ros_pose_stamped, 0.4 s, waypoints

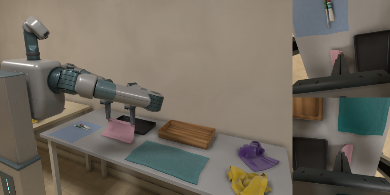R 542 -300 932, 0 0 -100, -100 7 0, 2. L 549 -76 931, -1 1 -100, 100 -1 -1, 2. Base. Camera -642 -1046 1532, 85 45 -28, 47 -88 1
right_pose: {position: {x: 0.5424, y: -0.3002, z: 0.9315}, orientation: {x: -0.683, y: 0.730, z: 0.002, w: 0.000}}
right_gripper: {position: 0.0017}
left_pose: {position: {x: 0.5488, y: -0.0765, z: 0.9309}, orientation: {x: -0.711, y: -0.703, z: 0.000, w: 0.005}}
left_gripper: {position: 0.0018}
base: {forward: 0.0000, left: 0.0000, turn_left: 0.000}

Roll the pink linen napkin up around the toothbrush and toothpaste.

right_pose: {position: {x: 0.5955, y: -0.3025, z: 0.8964}, orientation: {x: -0.683, y: 0.730, z: -0.001, w: 0.002}}
right_gripper: {position: 0.0000}
left_pose: {position: {x: 0.6014, y: -0.0778, z: 0.8955}, orientation: {x: -0.711, y: -0.703, z: -0.002, w: 0.003}}
left_gripper: {position: 0.0000}
base: {forward: -0.0001, left: -0.0002, turn_left: 0.000}
